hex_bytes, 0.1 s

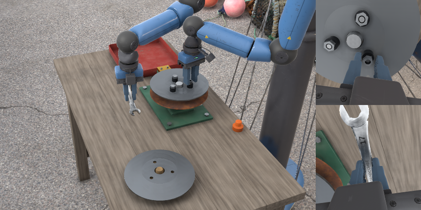R -98 860 1249, 1 100 0, -98 1 -21, 17. L 130 847 1345, 0 100 0, 83 -1 56, 27. Base. Camera 994, 0 58 81, 100 -1 0

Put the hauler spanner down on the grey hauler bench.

800800800800800800FFF8008008007FF7FEA74B64800800800
